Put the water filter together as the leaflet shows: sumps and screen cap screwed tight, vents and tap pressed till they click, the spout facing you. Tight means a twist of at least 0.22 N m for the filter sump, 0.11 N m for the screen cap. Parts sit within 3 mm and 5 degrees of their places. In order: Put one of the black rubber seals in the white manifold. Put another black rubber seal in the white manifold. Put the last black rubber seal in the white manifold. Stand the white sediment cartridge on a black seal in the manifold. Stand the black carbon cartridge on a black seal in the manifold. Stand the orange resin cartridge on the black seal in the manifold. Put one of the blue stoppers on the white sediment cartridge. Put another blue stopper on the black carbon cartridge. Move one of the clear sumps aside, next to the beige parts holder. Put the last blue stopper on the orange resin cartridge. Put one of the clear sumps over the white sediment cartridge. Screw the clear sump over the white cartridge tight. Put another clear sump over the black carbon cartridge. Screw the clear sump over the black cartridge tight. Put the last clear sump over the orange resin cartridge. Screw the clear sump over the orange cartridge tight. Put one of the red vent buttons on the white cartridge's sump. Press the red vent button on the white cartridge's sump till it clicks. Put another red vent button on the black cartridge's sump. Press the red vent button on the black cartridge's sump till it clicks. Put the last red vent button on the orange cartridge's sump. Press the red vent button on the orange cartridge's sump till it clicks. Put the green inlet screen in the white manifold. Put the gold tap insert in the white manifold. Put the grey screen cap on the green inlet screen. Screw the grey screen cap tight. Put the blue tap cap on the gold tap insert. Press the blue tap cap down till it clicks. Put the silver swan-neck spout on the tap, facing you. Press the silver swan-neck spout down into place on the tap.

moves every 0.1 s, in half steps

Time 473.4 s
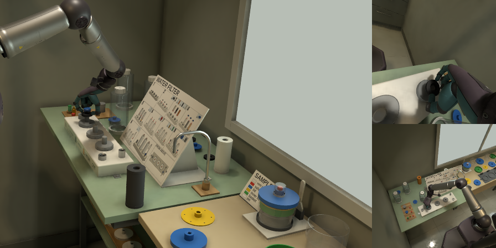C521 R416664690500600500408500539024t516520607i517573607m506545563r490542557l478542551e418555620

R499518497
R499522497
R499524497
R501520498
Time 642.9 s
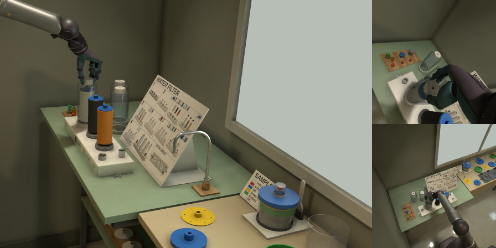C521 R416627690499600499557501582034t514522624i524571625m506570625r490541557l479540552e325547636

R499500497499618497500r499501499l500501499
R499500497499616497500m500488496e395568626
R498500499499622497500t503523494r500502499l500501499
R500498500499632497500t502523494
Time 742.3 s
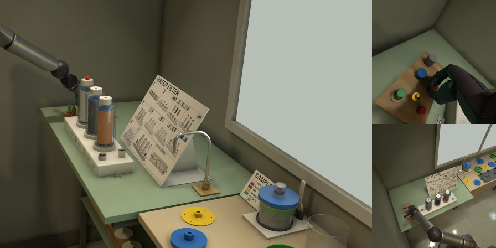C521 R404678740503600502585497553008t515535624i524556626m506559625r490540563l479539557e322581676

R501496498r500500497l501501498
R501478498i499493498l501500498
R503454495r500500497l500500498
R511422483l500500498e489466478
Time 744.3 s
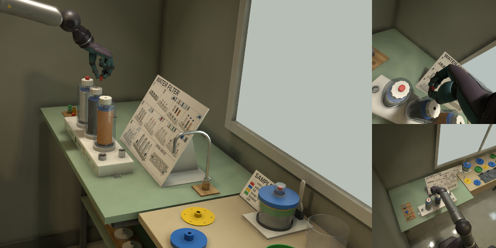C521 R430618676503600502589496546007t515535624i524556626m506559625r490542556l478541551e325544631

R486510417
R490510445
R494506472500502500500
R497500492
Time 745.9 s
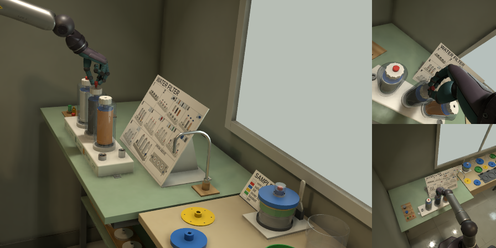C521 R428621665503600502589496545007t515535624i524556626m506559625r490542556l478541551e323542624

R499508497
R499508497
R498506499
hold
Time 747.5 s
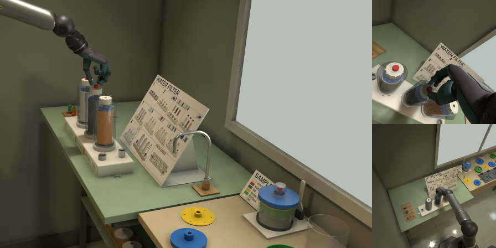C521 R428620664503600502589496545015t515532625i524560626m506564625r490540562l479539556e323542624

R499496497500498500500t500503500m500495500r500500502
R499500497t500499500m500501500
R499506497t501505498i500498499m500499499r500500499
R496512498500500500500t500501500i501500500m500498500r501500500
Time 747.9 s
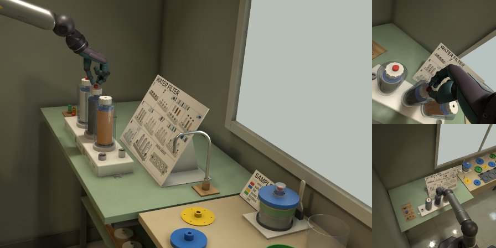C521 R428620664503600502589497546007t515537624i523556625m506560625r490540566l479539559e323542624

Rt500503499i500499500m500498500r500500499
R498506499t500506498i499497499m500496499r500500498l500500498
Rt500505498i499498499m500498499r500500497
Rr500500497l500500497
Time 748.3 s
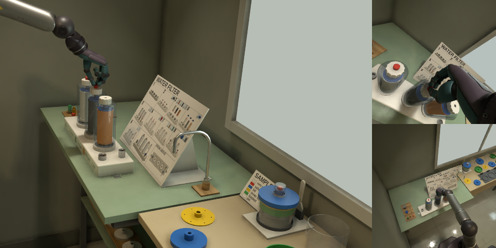C521 R428622664503600502589497545002t515540623i523555625m506558625r490540564l479539558e323542624

R499500497t501504499i500498499m500498499r500500497
Rt501505499m500497499r500500497l501501498
Rt501504499m500498499r500500497l501501498
R498496499i500499500r500500497l501501498
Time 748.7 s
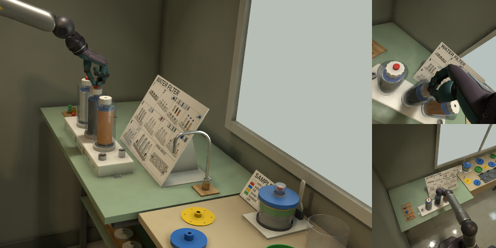C521 R428622664503600502589497545000t515542623i523554624m506558625r490540560l479540555e323542624

R491486504r500501497l500500498
R479474514l500500498
R455466531501496503500t500497501i500503501m500501500r500500501l500500501
R433464547500494504500t500489502i501509501m500508501r500499504l500499504
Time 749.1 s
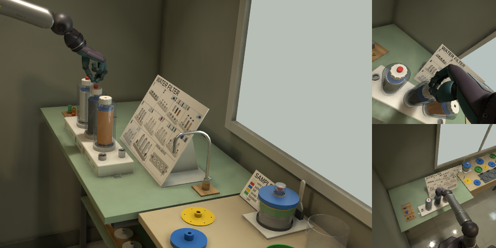C521 R425618667503600502589497546000t516543622i523555625m506556624r490541558l479540553e321541623

R414470568499492506500t499483502i500513501m500511502l500499503
R400478586499492506500i500511500m500509501r500500506e459494484
R399496601r499501504l500500502e465500502
R404516608498498504500t500497500i500502500m500502500r499501503
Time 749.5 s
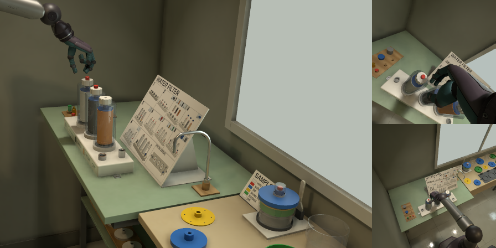C521 R409615681499600501587500550026t515527624i524568625m506568625r490540564l478539556e314540620

R422544613496504503500r500500502
R438568612497510501500l500500502
R456590608497518501500
R470604603498522499500
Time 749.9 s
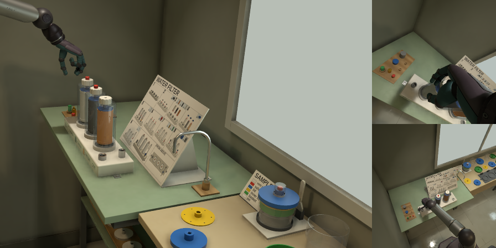C521 R397625701498600499589502545028t515526624i524568625m506568625r490540566l478539559e310544633

R480612596498526499500
R485618591499528497500l501500500
R488620588501530498500
R489620587504530497500e474610626
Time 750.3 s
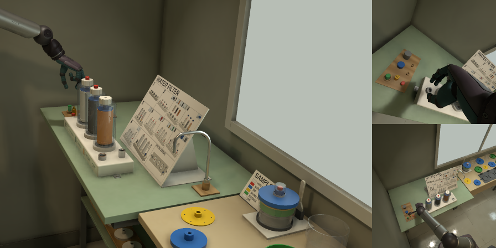C521 R394645718499600498595502530028t515526624i524568625m506568625r490540566l479539559e306557656

R489622582504528497500
R490620573504524497500
R490608555503518499500
R493590535503512499500
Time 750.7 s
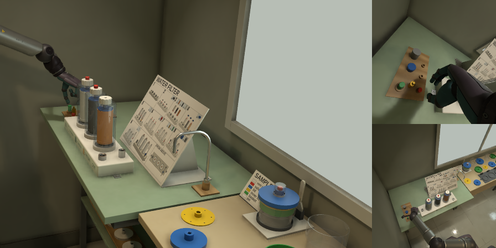C521 R393666732500600500599500515028t515526624i524568625m506568625r490540566l479539559e303577674

R496556516
hold
hold
R499498497500500500500
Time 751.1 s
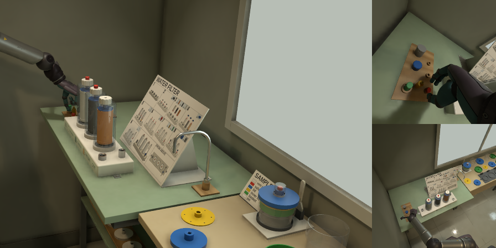C521 R392674734500600500599500512028t515526624i524568625m506568625r490540566l479539559e303582677

hold
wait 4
R498514499500500496500
R498526499502500492500t500505500i500495500m500495500
R496530498
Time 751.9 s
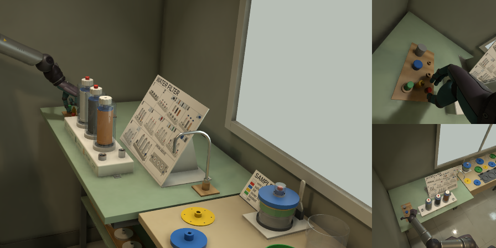C521 R392676734502600500599498512026t515527624i524567625m506567625r490540566l479539559e302584678

R499518497i500495500m500495500
R500508496t500504500i500495500m500495500
Ri500495500m500495500
R499500497t500504500i500495500m500495500
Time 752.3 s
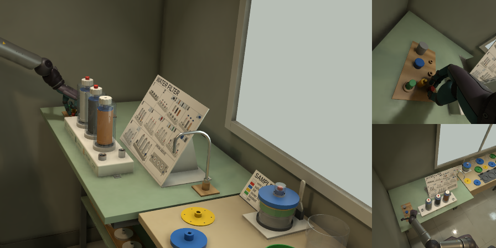C521 R392679734503600501599497512013t515532624i524560625m506560626r490540566l479539559e301586679

Rt500504500i500495500m500495500
Rt500499500i500495500m500499500
Ri500494500
Rt500506498i499498499m500497498r500500499
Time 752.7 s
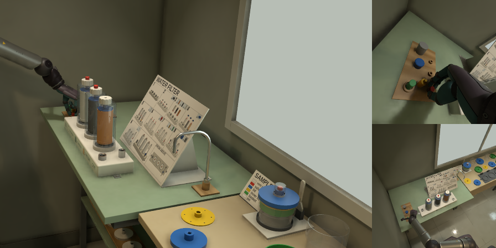C521 R392679734503600501599497512011t515531625i524555626m506558626r490540566l479539559e302586679

Rt501512497i499498498m500495498r500500497l500500498
Rt501513497m500495498
R499494497t501511497i499497498r500500497l501500497
R500476496m499494498r500500497
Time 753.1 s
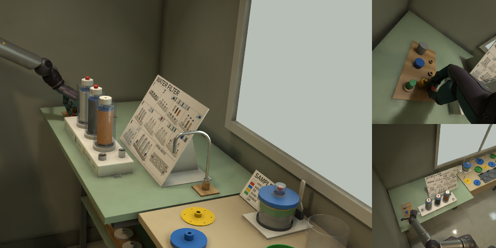C521 R392679734503600501599497512008t515534624i524556625m507558626r490540563l479539557e301586679

R499454493t501509498i499496499r500500497l501500498
R499422479500496500500r500500497l500500498
R500398464500490500500
R501380442500482500500m500494497r500500497l500500498
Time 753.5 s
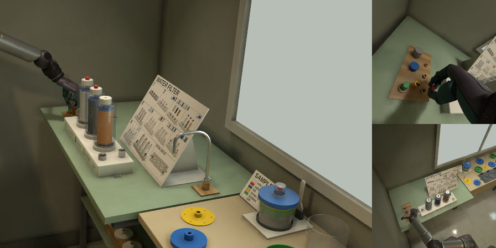C521 R392667731503600501599497514008t515534625i524556625m506558626r491540560l479539554e301578674

R502374422498476499500
R502374409498472499500l500501498
R504378401500472500500r499501498
R506382395499472502500
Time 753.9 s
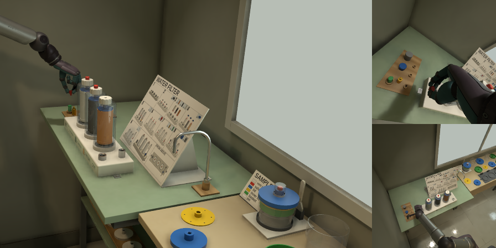C521 R393646717504600501595496530008t515534625i524556625m506558626r490540558l479540552e302558656

R510386393499472502500
R519390388499474502500t500510497r500502499l500501499
R530398385499478502500t500511496
R546412380501484503500l500501499
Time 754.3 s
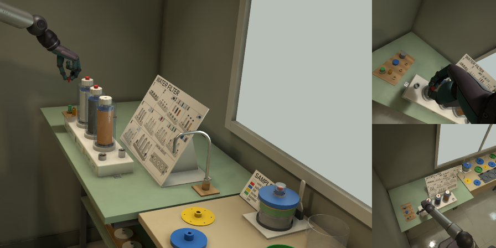C521 R396627698503600501590497544008t515534625i524556625m506558626r490542556l478541551e307543630

R558426377m500494497r500501499
R573442375500498500500t500509498
R583456376500504500500
R593472379500510500500m500494498
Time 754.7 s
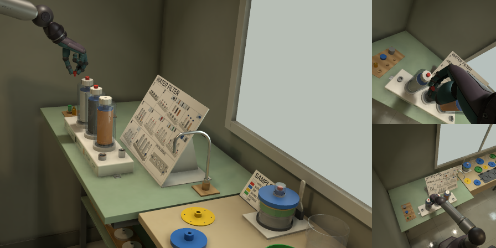C521 R408616677502600502588497547008t515534625i524556625m506558625r490543556l478542551e312539615

R599486380500514500500t500510497e524504519
R601496381499518497500e534508535
R602504384499518497500t500512496i499496498m499493497e543510542
R598512388499518497500t500513496i499495498m499492496
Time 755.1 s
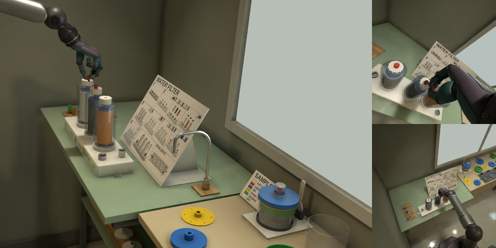C521 R425614657503600501592497539008t515534624i524556625m507558626r490543556l478542551e317540620

R590518398499516497500
R575526415501514498500
R558528435500510500500
R536520460500506500500
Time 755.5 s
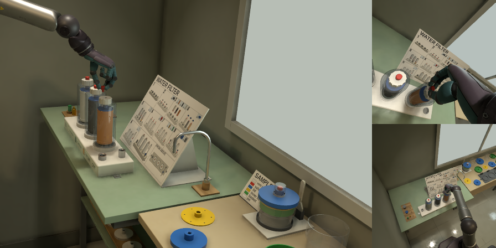C521 R439618642503600501595497531008t515534624i524556625m506558626r490543556l478542551e328543625

R514510480
hold
hold
hold
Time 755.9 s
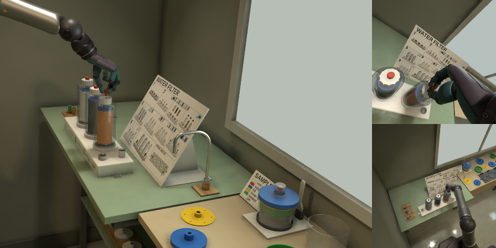C521 R441620639503600501595497530008t515534624i524556625m506558626r490543556l478542551e330544625

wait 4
R499500497
R500504496
hold
R497506496
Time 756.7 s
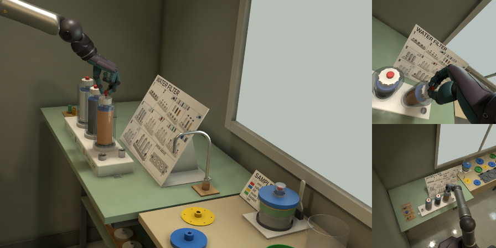C521 R442620639503600501596497529008t515534624i524556625m506558626r490543556l478542551e330544625

R497506496
R498508499
R499508497
R498510499
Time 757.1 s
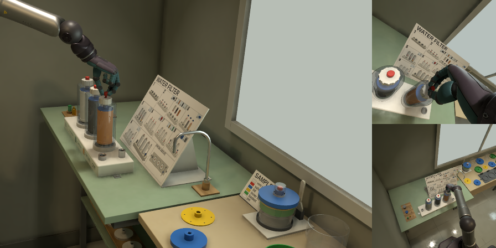C521 R442622639503600501596497529008t515534624i524556625m506558625r490543556l478542551e331544625

R499508497
hold
R499498497
R498498499
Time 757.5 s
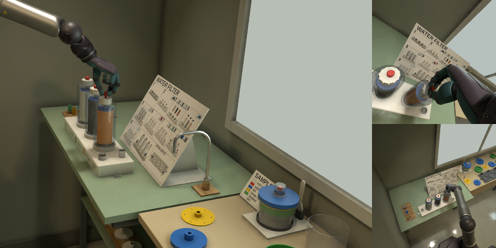C521 R441622639503600501596497529008t515534624i524555625m506558625r490543556l478542551e331544625

hold
hold
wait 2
Rt500509497i499498499m500494498
R501500498
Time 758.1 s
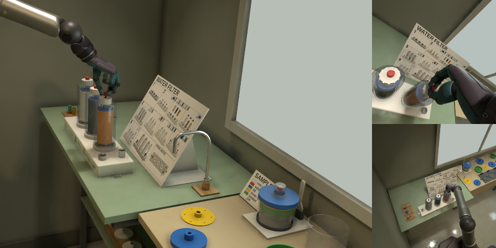C521 R441622639503600501596497529008t515534624i524556625m506558625r490543556l478542551e331544625

R503502499
R500502500
R497502501
R496502500t500512496i500497499
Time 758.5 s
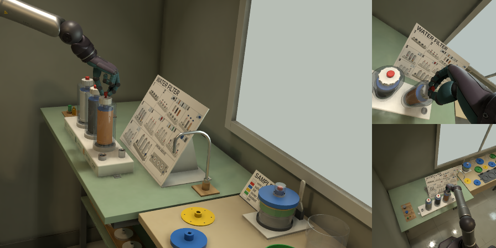C521 R442622639503600501596497529008t515533624i523556625m506557626r490543556l478542551e331544626

R494502499t500513496i500496499m499493497
R495500497t500514496
R496500495
R498500495m500492496
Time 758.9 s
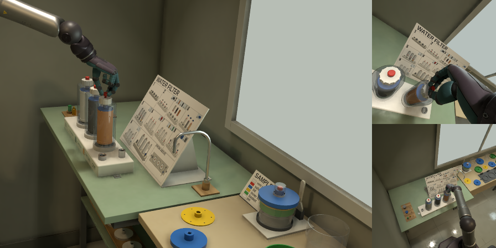C521 R441622639503600501596497529007t515535624i524556625m505558626r490543556l478542551e330544625

R501500494
R503498495
R504498497
R503498499
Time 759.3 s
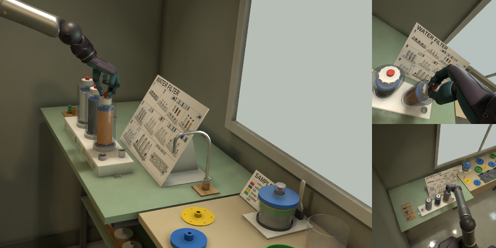C521 R441622639503600501595497530007t515534624i524556625m506558626r490543556l478542551e331544625

R502498501
hold
R497500501
R498502499
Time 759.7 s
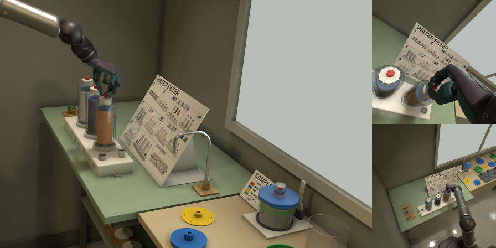C521 R442622639503600501596497529007t515534624i524555625m506558626r490543556l478542551e331544626

R498504499
hold
R499502497
hold
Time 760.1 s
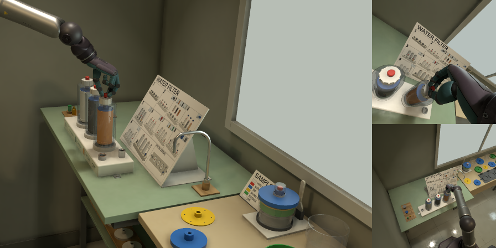C521 R441623639503600501596497529007t515534624i524555625m506558626r490543556l478542551e331544625

hold
Rt500509497i499497499m500494497
R499498497t500503499i500499499m500498499
R499494497t500499500i500501500m500501500
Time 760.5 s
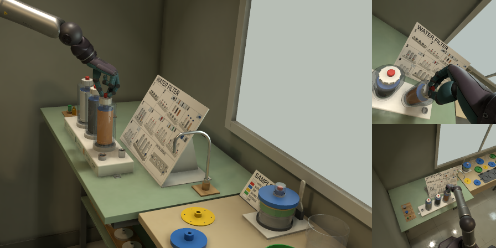C521 R441623639503600501596497529008t515534624i524555625m506558626r490543556l478542551e331544625

R497488496t500497500i500504500m500504500
R496484495t500495500i500507500m500506500r500500501
R496484495t501503499i499500500m500498499r500498510l501497509
R495488497t501509499i499496500m500494499r500498509l501497508
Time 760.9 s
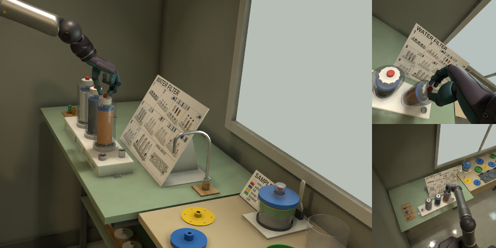C521 R441621639503600501596497529016t515530624i524560625m506562626r490542558l479541553e330543625

R496492498t501514497i499492499m500491498r500499503l500499503
Rt500499500i500501500m501500500r500500503l500500502
R499500497t500502500i500499500m500499500r500500501l500500501
R499506497t500497502i500502501m500502501r500500503l500500503
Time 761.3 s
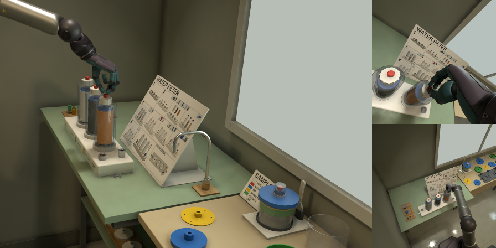C521 R441620639503600501596497529004t515537623i523556625m507557625r490540565l479539558e330543625

R499512497t500501500i500499500m500499500r500500501l500500501
R498510499t500498500i500501500m500501500
R498506499t500499500
Rm500500501
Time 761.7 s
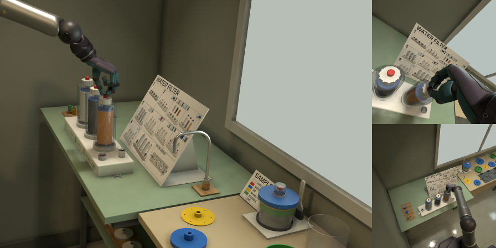C521 R441622639503600501596497529004t515538624i523556625m506557625r490540566l478539560e330543625

Rt500499501
hold
Rt500499501
hold
Rt500492500i500506500m500506499
R498492499t500487500i500510500m500511499
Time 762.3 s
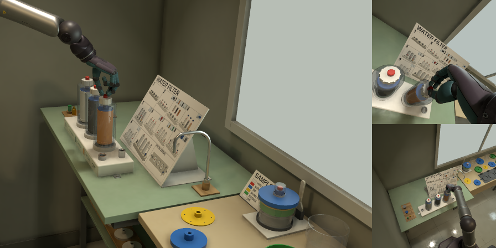C521 R441622639503600501596497529012t515533625i523560625m506560625r490540566l478539560e330543625

R499486497t500486500
R499484497t500495500m500504500
Rt500501500
hold
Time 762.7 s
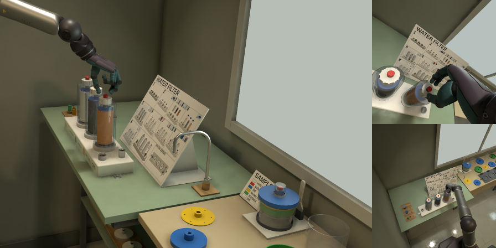C521 R441620639503600501596497529026t515526625i523567625m506567625r490540566l478539560e330543625

hold
hold
Rt500496501i500505502m500496498
Rt500484502i498518503m499484486
Rt500472501i496527501m499479470
